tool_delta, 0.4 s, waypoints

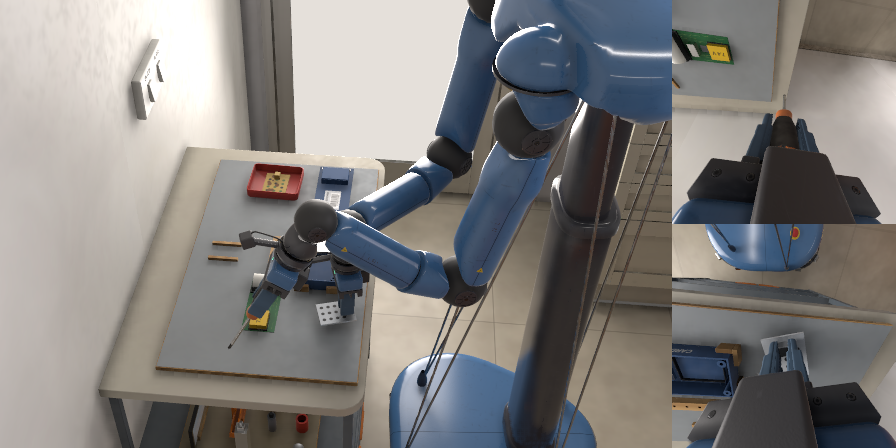R 26 1415 1303, 0 100 -1, 19 -1 -98, 13. L -138 1221 1133, -48 88 -4, -12 -11 -99, 33. Base. Camera 1468, 0 67 74, 100 0 0

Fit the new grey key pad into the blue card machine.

R499491470501501528487 L500500500500500500467 B500500500
